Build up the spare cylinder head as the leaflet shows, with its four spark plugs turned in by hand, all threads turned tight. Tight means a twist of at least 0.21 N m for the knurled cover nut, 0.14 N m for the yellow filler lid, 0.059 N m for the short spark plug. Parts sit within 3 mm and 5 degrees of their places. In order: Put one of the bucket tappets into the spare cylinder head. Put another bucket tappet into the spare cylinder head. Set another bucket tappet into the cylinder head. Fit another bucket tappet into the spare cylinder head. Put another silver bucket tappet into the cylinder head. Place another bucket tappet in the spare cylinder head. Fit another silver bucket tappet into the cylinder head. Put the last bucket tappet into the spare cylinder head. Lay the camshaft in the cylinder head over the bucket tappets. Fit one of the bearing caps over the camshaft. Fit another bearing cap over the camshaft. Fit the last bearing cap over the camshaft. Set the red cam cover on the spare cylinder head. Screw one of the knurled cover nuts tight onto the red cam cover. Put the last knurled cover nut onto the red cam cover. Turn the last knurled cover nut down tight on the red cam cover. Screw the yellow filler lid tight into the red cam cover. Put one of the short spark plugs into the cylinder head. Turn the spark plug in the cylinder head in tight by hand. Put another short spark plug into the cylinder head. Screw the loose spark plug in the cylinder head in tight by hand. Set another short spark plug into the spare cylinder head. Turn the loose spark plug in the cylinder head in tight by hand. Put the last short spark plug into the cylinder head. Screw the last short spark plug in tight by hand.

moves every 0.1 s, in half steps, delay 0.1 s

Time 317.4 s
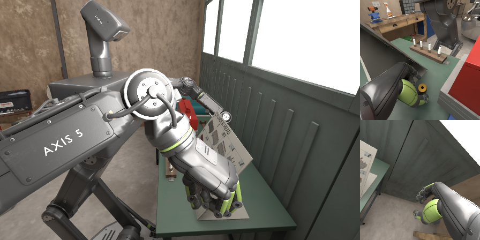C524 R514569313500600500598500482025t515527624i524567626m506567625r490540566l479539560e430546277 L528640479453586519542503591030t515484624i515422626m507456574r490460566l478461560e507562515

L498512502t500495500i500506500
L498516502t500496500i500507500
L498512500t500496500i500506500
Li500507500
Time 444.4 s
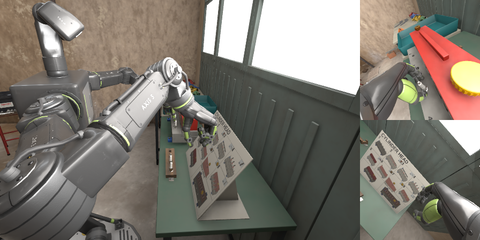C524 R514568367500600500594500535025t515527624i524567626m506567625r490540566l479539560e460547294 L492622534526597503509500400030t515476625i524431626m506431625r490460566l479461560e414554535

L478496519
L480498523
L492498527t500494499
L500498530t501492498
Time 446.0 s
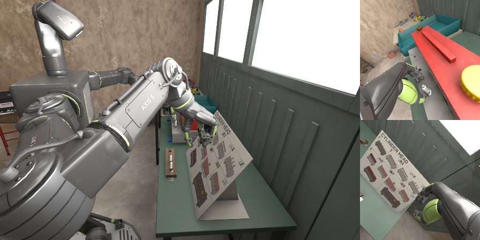C524 R514568367500600500594500535025t515527624i524567626m506567625r490540566l479539560e460546294 L489622537526597502509500400037t514483625i524431626m506431625r490460566l479461560e411554536

L490500533t502489498
L479500522t505489498e478494509
L480500470t503496500e496494502
L494496425t501502501e524496491
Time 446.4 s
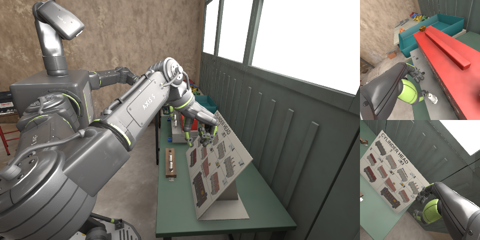C524 R515568368500600500594500535025t515527624i524567626m506567625r490540566l479539560e460546294 L486623541526597503509500400026t514472623i524431626m506431625r490460566l479461560e407553537

L521496448
L542496497
L524500518t500502500
L490502517
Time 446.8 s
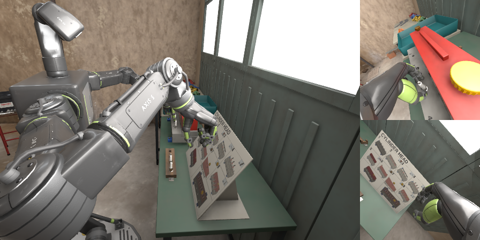C524 R514568367500600500594500535025t515527624i524567626m506567625r490540566l479539560e460547294 L492622533526597503509501400029t515475624i524431626m506431625r490460566l479461560e414553535

L477498520
L479498524
L491498526t499494500
L500498530t500491499
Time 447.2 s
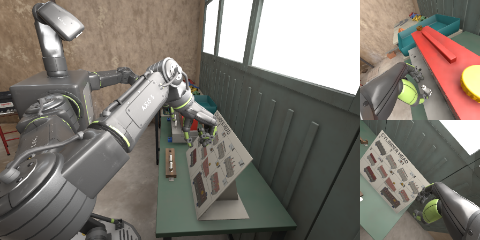C524 R514568367500600500594500535025t515527624i524567626m506567625r490540566l479539560e460547294 L489622537526597502509500400036t514482625i524431626m506431625r490460566l479461560e411554536

L492498531t502490499
L480500520t505491499
L480500470t503497500e500496500
L493498427t501502500e526498489
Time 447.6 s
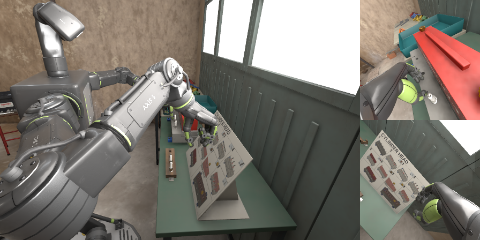C524 R515569368500600500594500535025t515527624i524567626m506567625r490540566l479539560e460547294 L486623541526597503509500400027t515473624i524431626m506431625r490460566l479461560e407554537

L523496450e540500483
L544498495
L522498517
L490498517
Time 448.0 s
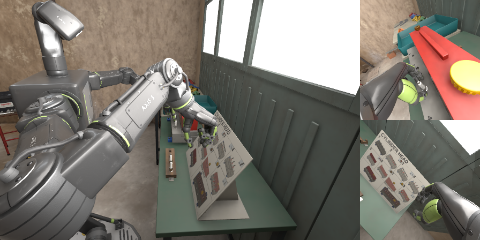C524 R514569367500600500594500535025t515527624i524567626m506567625r490540566l479539560e460546294 L492623533526597503509501400029t515475624i524431626m506431625r490460566l479461560e414554535

L477498520
L479498524
L491498526t498494500
L500498530t500492500
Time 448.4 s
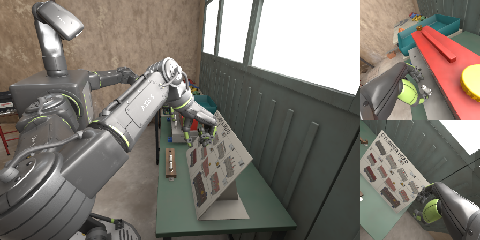C524 R514568367500600500594500535025t515527624i524567626m506567625r490540566l479539560e460546294 L489623537526597502509500400036t514482625i524431626m506431625r490460566l479461560e411554536

L492498531t502491500
L479500522t505492499
L480500470t503497499
L489498424t501501500e524496491
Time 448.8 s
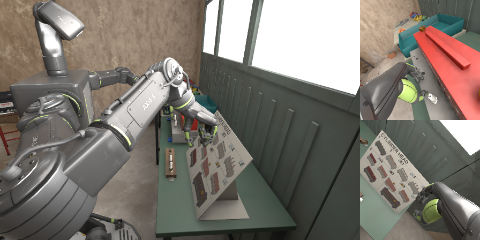C524 R515569368500600500594500535025t515527624i524567626m506567625r490540566l479539560e460546294 L486623541526597503509500400027t515473624i524431626m506431625r490460566l479461560e407554537

L497496438t500503500
L498496476
hold
hold
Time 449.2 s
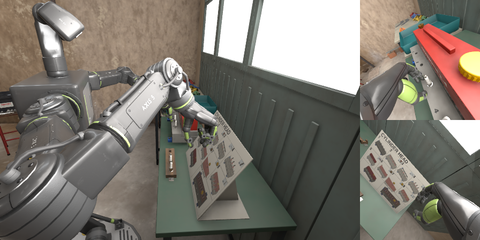C524 R514568367500600500594500535025t515527624i524567626m506567625r490540566l479539560e460547294 L486622530526597503509501400029t515475624i524431626m506431625r490460566l479461560e410553536

hold
hold
L524498511
L547498521
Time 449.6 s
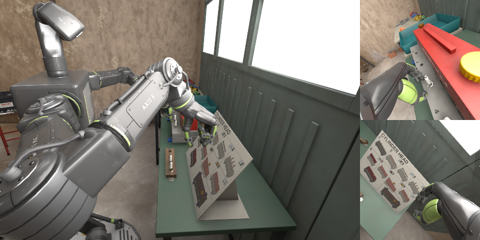C524 R514568368500600500594500535025t515527624i524567626m506567625r490540566l479539560e460547294 L486623531526597503509500400029t515475624i524431626m506431625r490460566l479461560e410553536

L527500520
L492498517
L477496518
L479498524500500500500
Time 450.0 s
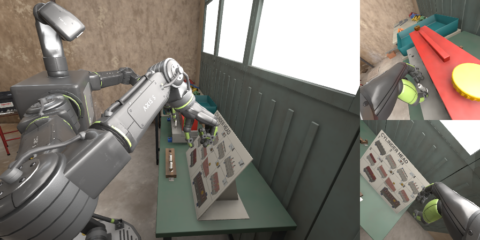C524 R515569367500600500594500535025t515527624i524567626m506567625r490540566l479539560e460547294 L491623535526597502509500400034t516479625i524431626m506431625r490460566l479461560e413554535

L490498527t499494500
L498498529t499491499
L492500531t502488499
L480498523t505488499
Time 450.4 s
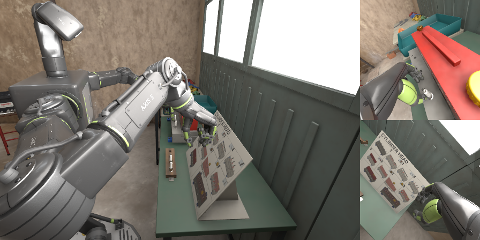C524 R514568367500600500594500535025t515527624i524567626m506567625r490540566l479539560e460547294 L489623540525597502509500400033t511479625i524431626m506431625r490460566l479461560e410554536

L480498470t504495500e496492502
L494496425t501502500
L523496447
L542500494
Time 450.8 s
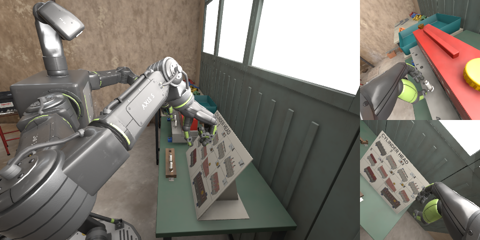C524 R514568368500600500594500535025t515527624i524567626m506567625r490540566l479539560e460546294 L487623534526597502509500400026t516472624i524431626m506431625r490460566l479461560e410553537

L524500518t500502500
L490498520
L477498520
L480498523
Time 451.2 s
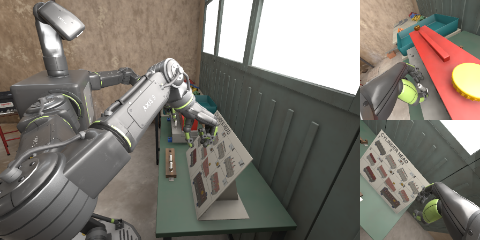C524 R515569367500600500594500535025t515527624i524567626m506567625r490540566l479539560e460546294 L491623534525597502509500400033t516478625i524431626m506431625r490460566l479461560e413554535

L491498526t499493500
L497500530t499490499
L489500534t502487499
L478500526t505485499e481492508
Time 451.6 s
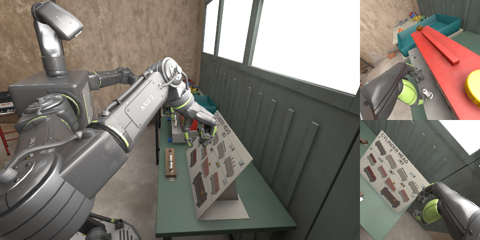C524 R514568367500600500594500535025t515527624i524567626m506567625r490540566l479539560e460546294 L489623539525597502508500400036t510482625i524431626m506431625r490460566l479461560e410554536

L480500473t504493499
L494496425t501501500
L523496447t500504501
L542498494t500505501
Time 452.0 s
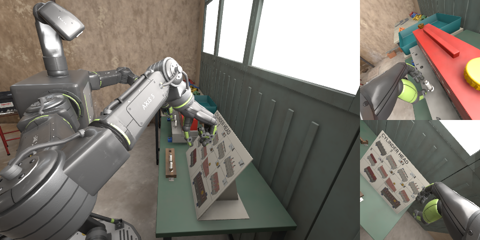C524 R514568368500600500594500535025t515527624i524567626m506567625r490540566l479539560e460546294 L487623532526597502509500400026t515472624i524431626m506431625r490460566l479461560e410553537

L522498517t500503500
L491498518
L477498520
L479498524
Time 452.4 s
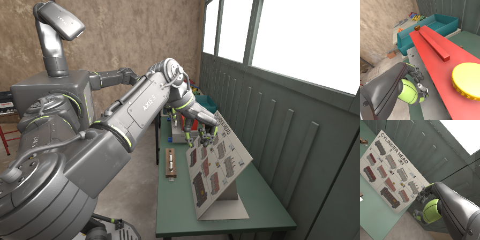C524 R515569367500600500594500535025t515527624i524567626m506567625r490540566l479539560e460546294 L491623535525597502509500400034t516480625i524431626m506431625r490460566l479461560e413554535

L491498526t499493499
L501500528t500490499e496492502
L492500531t503489499
L480498523t506489499
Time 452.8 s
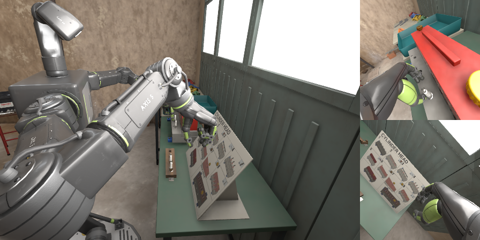C524 R514568367500600500594500535025t515527624i524567626m506567625r490540566l479539560e460546294 L489623540525597502509500400033t511479624i524431626m506431625r490460566l479461560e410554536

L479498472t504496500
L493498427t501502501
L523498447
L544498495
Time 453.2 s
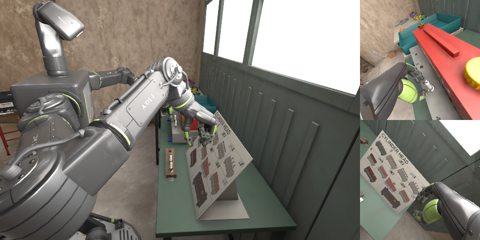C524 R514568368500600500594500535025t515527624i524567626m506567625r490540566l479539560e460546294 L487623532525597502509500400027t516473624i524431626m506431625r490460566l479461560e410554537

L524498518t499502500
L490498517
L476498519e480490510
L479498524498498499500
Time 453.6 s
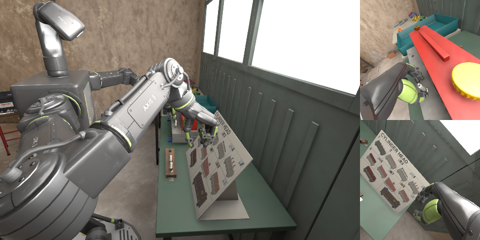C524 R515569367500600500594500535025t515527624i524567626m506567625r490540566l479539560e460546294 L491623535525597502509500400033t516479625i524431626m506431625r490460566l479461560e413554535

L488498526496486499500t498494499
L493500530494474501500t498490498
L480502533493468502500t498484498
L466502529493466500500t500479498
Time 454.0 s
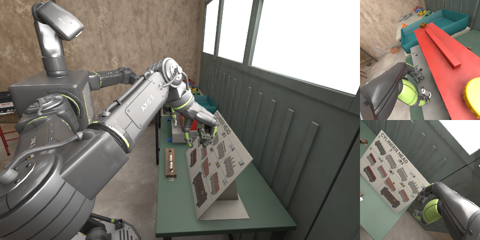C524 R514568367500600501594500534025t515527624i524567626m506567625r490540566l479539560e460546294 L489623538525597501520496402045t514491625i524431626m506431625r490460566l479461560e412554535

L466502485493466500500t501473497
L481500443493466500500t502469496
L522496444491468498500t502494499e561504469
L549492482493470500500t501506502
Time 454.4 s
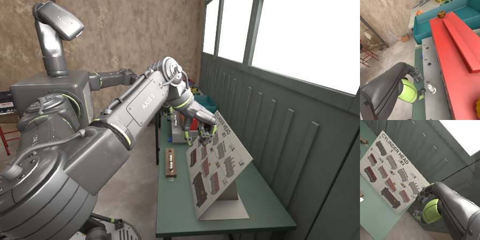C524 R514568368500600500594500535025t515527624i524567626m506567625r490540566l479539560e460546294 L485624532525597502544490411020t515466622i524431626m506431625r490460566l479461560e414555534

L538494499496482499500t500510503
Lt501508502
Lt500504500
Lt500501500
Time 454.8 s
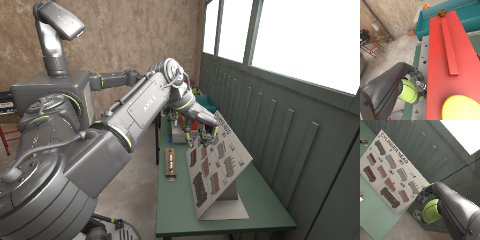C524 R515569367500600500594500535025t515527624i524567626m506567625r490540566l479539560e460546294 L492623531526597502553488416029t515475625i524431626m506431625r490460566l479461560e422556530

hold
hold
L500498503t500494500i500506500m500505500
L500498503
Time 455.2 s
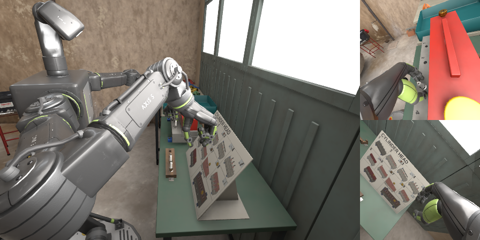C524 R514568367500600500594500535025t515527624i524567626m506567625r490540566l479539560e460546294 L492623532526597502553488416030t515476625i524431626m506431625r490460566l479461560e422556530

Lt500494500i500507500m500505500
Lt500495500i500507500m500505500
Lt500495500i500507500m500505500
L497498500500502500500t500495500i500507500m500505500
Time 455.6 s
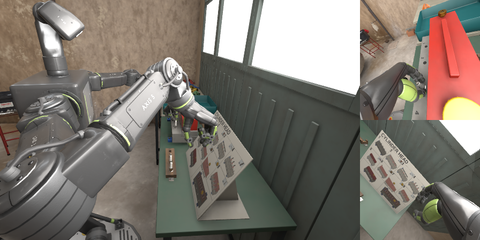C524 R514568367500600500594500535025t515527624i524567626m506567625r490540566l479539560e460546294 L492623532526597502553488416015t515469625i524439626m506438625r490460566l479461560e422556530

L499498502504514501500t500500499i500507500m500505500
L499498502507528500500t500498499i499504499m500501499
L497498500510534500500t501488496i498505497m500504497r500500499l500500499
L497498500510536500500t502477493i497508496m500508496r500500497l500500497
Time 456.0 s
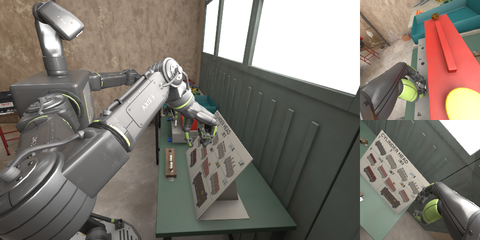C524 R514568367500600500594500535025t515527624i524567626m506567625r490540566l479539560e460546294 L492623532526597502541491409011t515469625i524444626m506441625r490460566l479461560e421555531

L497496500510536500500t502471489i497513494m500511495
L496496502510536500500t501473490r500500497e482486511
L496496502510536500500t499475489r500500497l501499498
L498496503510534500500l501499498
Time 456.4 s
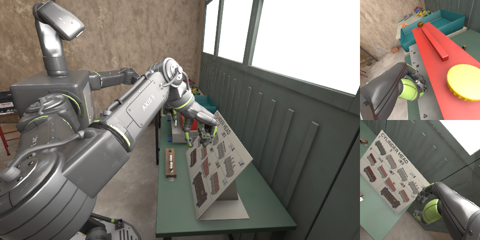C524 R514569367500600500594500535025t515527624i524567626m506567625r490540566l479539560e460546294 L492623532526597502515498401007t519465625i524443626m506442625r490460563l479461557e417554533

L498496503507526500500t496475489r500500497l501499498
L498494503504516501500r500500497l500500498
L498494503503512500500
L497498500500498500500t495476490r500499497l500500498
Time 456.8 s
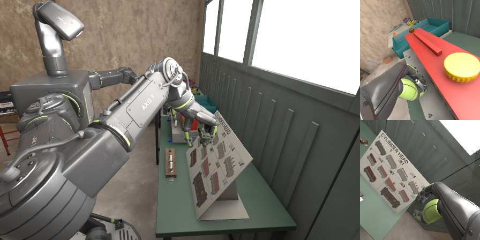C524 R514568367500600500594500535025t515527624i524567626m506567625r490540566l479539560e460546294 L492623532525597502497503400007t520465624i524444626m506442624r490460559l479460554e413553535

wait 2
Lt494476490r499499499l500499499
hold
Lt496483494i498509497m499507497
Lt498495498i499503499m500502499r501500500l500501500
Lt500501500i500499500m500499500
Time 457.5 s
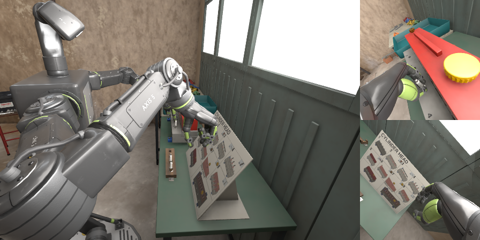C524 R514568367500600500594500535025t515527624i524567626m506567625r490540566l479539560e460546294 L492623532525597502499503400007t519465624i524444626m506442625r490459557l478459552e413553535

Lt500503500i500497500m501496500
Lt500505500i500494500m500494500r500501501l501500501
Lt497513500i501485499m500485500r499501502l501501502
Lt495514499i499487499m500489500r499501506l501501505
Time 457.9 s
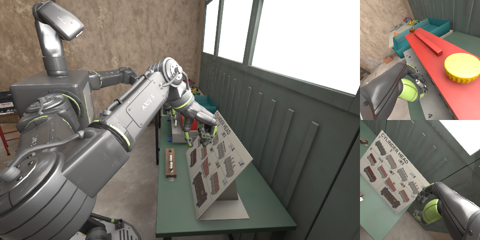C524 R514568367500600500594500535025t515527624i524567626m506567625r490540566l479539560e460546294 L492623532525597502499503400014t520469624i524440626m506439625r491459557l478460552e413553535

Lt496507500i499492500m500493501r499500505l500501504
Lt498501500i499498500r500500503
Lr500500502l500500502
Lm500501500r500500502
Lr500499503l500500502
